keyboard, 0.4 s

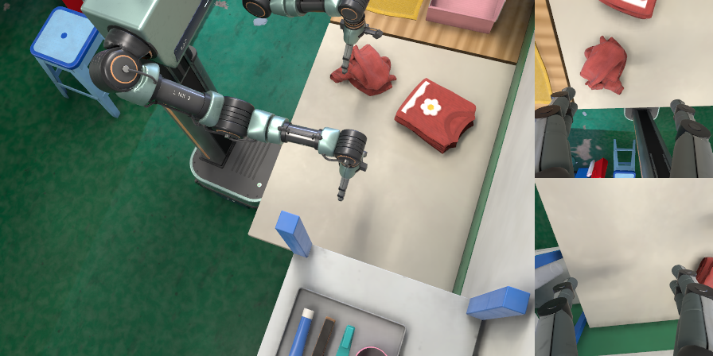R 9 1457 455, 0 100 0, 43 0 90, 126, tips 0 -75 146, 12 74 147, -12 74 147. L 39 1426 852, 0 100 0, -43 0 -90, 126, tips 0 75 145, 12 -74 147, -12 -74 147. Base. Camera 1695, -15 94 30, 99 16 0

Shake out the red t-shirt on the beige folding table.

R> a1 r1 L> a2 f2 w3 q1 thumb 0 -3 1 index 0 2 1 middle 0 2 1
